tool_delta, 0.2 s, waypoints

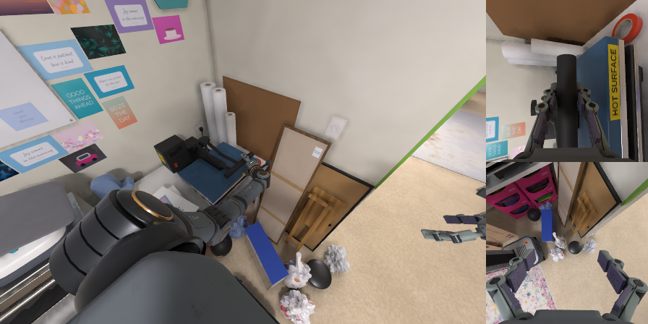R 554 469 191, -25 87 43, 92 7 38, 106. L 7 653 650, -36 30 89, 26 94 -21, 30. Camera 873, 0 72 69, 100 0 0

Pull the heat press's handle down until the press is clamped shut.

R501500501 L499520502504501503470
